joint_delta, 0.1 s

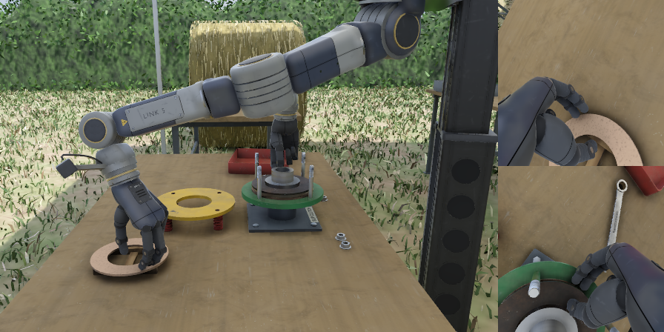R joints 3 65 -91 98 64 -94 166, 319 80 99, -18 54 -82, 26 -78 -57, 20, tips 15 30 124, 23 64 125, 6 64 125, -10 40 66, -22 39 60. L joints 45 73 -93 32 74 -96 155, 500 496 45, 21 -6 -98, 95 -24 22, 39, tips 15 -20 124, 24 -74 125, 6 -75 125, -10 -40 66, -22 -39 60. Torso joints 641. Base. Camera 92 1125 424, 27 -92 -28, -96 -28 -1

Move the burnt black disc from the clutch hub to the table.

R493499501497498501503501t500500500i500499500m500500500r500500500l500500500 L469497538415529481596499t500500500i501500500m500500500r500500500l500500500 B500500500
